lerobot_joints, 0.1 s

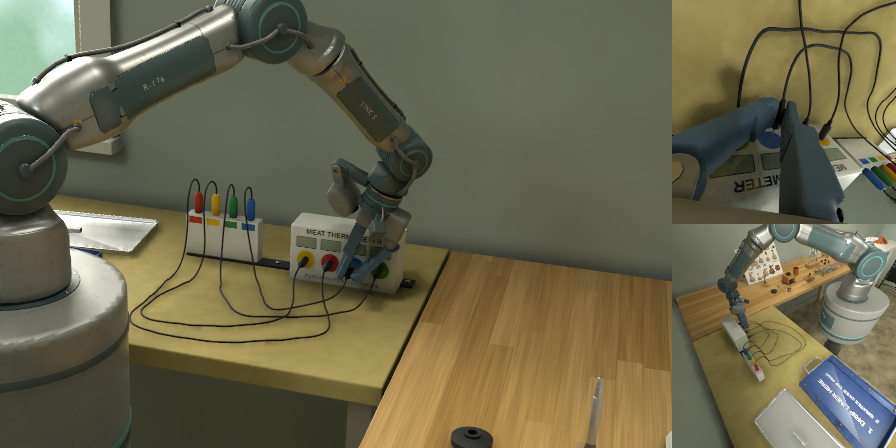R joints 15 64 71 20 59 -49, 657 -96 911, -12 33 -93, -35 87 36, 9. Torso joints 310. Base. Camera -741 -1085 1636, 76 55 -35, 60 -80 4
{"j1.pos": 15.2, "j2.pos": 63.8, "j3.pos": 70.6, "j4.pos": 19.7, "j5.pos": 59.3, "j6.pos": -49.4, "grip.pos": 10, "t1.pos": 310.2, "forward.pos": 0.0, "left.pos": 0.0, "turn_left.pos": 0.0}

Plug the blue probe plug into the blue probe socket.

{"j1.pos": 15.2, "j2.pos": 64.0, "j3.pos": 70.4, "j4.pos": 19.7, "j5.pos": 59.4, "j6.pos": -49.3, "grip.pos": 0, "t1.pos": 310.2, "forward.pos": 0.0, "left.pos": 0.0, "turn_left.pos": 0.0}
